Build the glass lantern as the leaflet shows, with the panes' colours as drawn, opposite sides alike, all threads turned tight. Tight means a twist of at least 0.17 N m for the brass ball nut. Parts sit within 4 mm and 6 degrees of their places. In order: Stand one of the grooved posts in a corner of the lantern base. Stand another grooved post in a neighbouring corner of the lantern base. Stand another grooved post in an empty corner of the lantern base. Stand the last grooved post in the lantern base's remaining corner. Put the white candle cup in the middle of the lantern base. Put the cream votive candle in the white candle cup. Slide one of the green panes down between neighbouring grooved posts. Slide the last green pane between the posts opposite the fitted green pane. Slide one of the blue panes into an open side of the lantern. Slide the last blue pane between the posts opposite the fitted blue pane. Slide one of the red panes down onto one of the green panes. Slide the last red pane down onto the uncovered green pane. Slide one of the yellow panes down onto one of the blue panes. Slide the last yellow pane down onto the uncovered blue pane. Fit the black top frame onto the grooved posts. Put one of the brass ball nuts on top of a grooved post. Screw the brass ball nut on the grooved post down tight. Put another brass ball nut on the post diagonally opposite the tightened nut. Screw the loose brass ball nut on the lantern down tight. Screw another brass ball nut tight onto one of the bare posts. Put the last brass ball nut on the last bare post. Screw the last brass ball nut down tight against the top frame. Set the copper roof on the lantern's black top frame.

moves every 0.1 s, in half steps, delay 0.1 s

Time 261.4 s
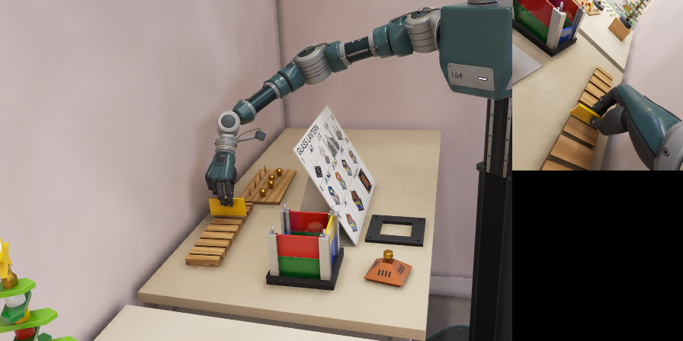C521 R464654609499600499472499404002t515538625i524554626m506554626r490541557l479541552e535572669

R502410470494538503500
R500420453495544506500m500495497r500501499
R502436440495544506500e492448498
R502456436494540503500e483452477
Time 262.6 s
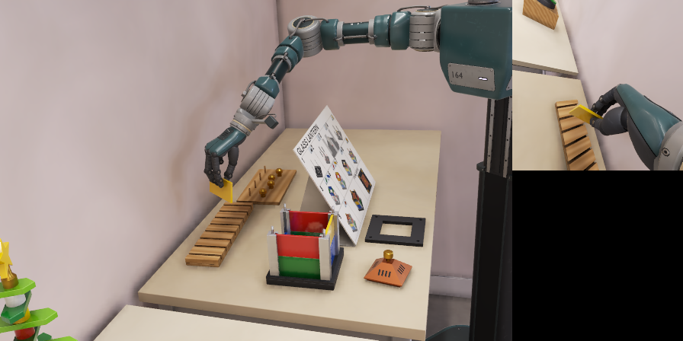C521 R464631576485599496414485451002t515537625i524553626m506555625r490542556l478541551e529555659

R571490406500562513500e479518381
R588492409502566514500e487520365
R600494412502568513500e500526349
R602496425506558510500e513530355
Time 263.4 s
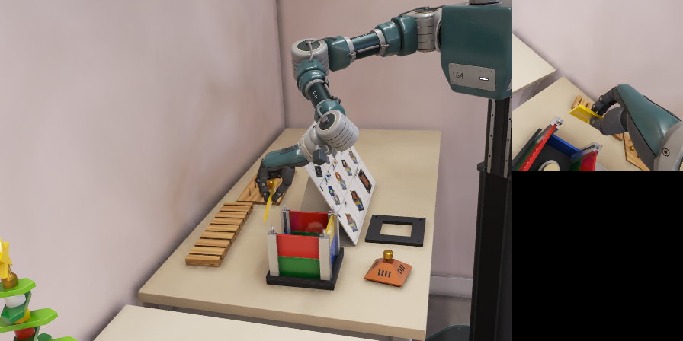C521 R498628542471595514408469524002t515537625i524553626m506555625r490542556l478541551e529565608

hold
R505500498
hold
hold
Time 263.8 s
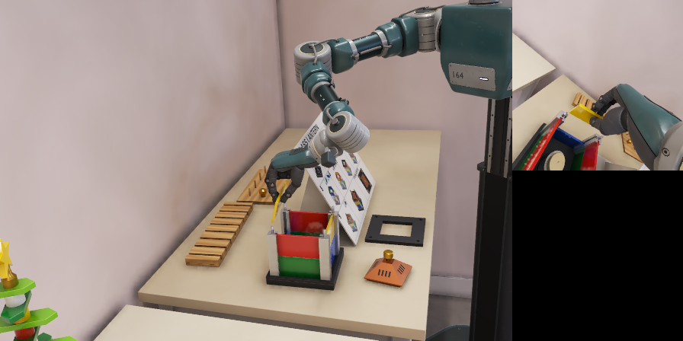C521 R500628541472595515408469524002t516538625i524554626m506555625r490543556l478541551e530565607

R504500500500502500500
R505510503503504504500
R505518503505506507500
R505522503
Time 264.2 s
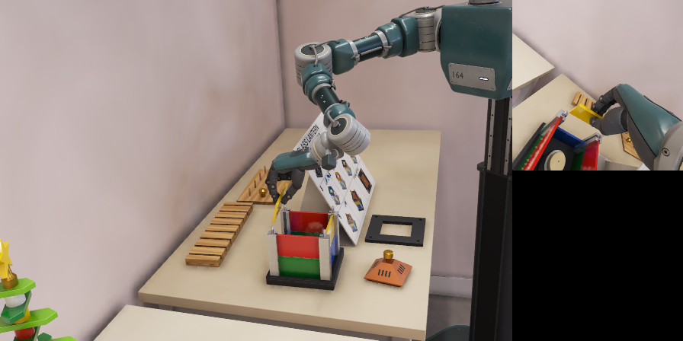C521 R500630542470594518410466526002t516538625i524554626m506555625r490543556l478541551e530567605

R504520500
R504516502
R503510499
R505504498
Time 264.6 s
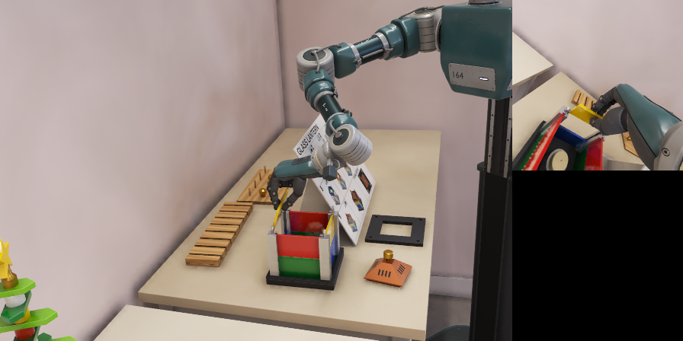C521 R500634542470594518410466526002t516538625i524554626m506555625r490543556l478541551e531569605

R508502497
R510500498500496500500
R508502497500494500500
R503502499499496502500
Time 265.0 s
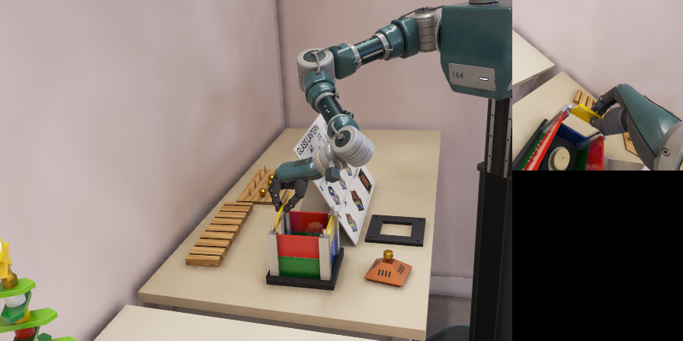C521 R502634542469594517409466524002t516538625i524554626m506554625r490543556l478541551e531569605

R498502499496498503500
R498502499495500502500
R502504501493500501500e498498504
R503502499494502499500
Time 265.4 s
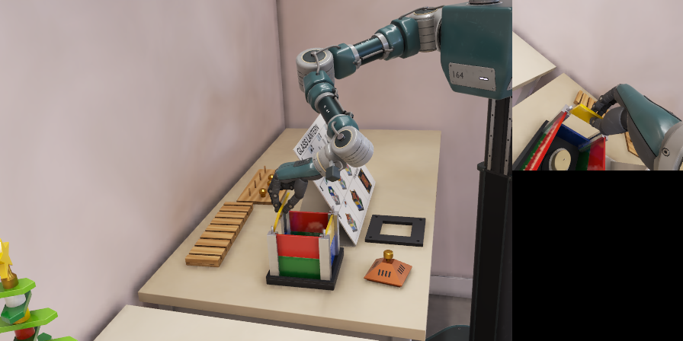C521 R501635542468594514410465525001t515538625i524554626m506554625r490543556l478541551e531569606

R502502496495506497500
R499500497496508491500
R498500499495508484500
R489500503491504477500
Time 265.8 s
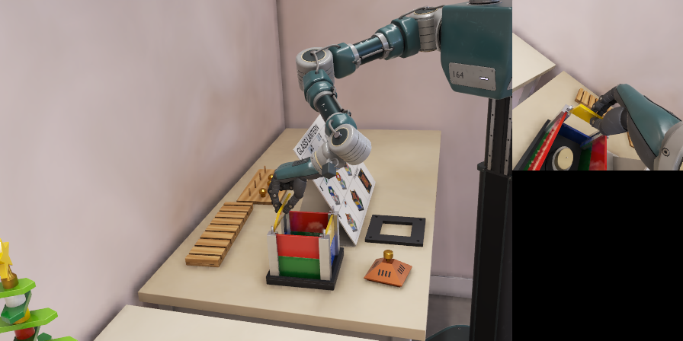C521 R501635542473595512409470530001t515538625i524554626m506554625r490543556l478541551e531569607

R486502506488500471500
R486502506488496471500
R487502504491496475500
R493504501495498484500
